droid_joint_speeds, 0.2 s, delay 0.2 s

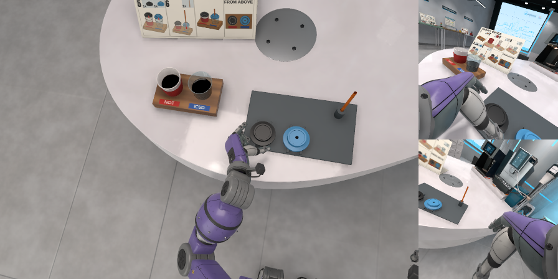R joints 155 47 -76 137 -81 105 -81, 355 -119 249, 0 0 -100, 99 -16 0, 96, tips 15 -12 123, 21 106 124, 4 106 125, -13 107 122. L joints 40 35 3 133 18 -83 90, 538 278 75, 63 -44 -64, -58 -82 0, 61, tips 15 7 124, 15 -95 127, 6 -44 74, -10 -40 66. Torso joints 385. Base. Camera 267 236 997, 24 18 -95, 24 -96 -12

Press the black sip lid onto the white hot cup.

[0.00, 0.00, 0.00, 0.00, 0.00, 0.00, 0.00, 0.00, 0.000, 0.000, 0.000, 0.000, 0.000, 0.000, 0.000, 0.000, 0.000, 0.000, 0.000, 0.000, 0.02, -0.13, -0.17, -0.21, -0.20, 0.19, 0.00, 0.49, 0.000, 0.007, 0.001, -0.001, 0.010, 0.001, 0.000, 0.000, 0.000, 0.000, 0.000, 0.000, 0.000, 0.000, 0.000, 0.00]
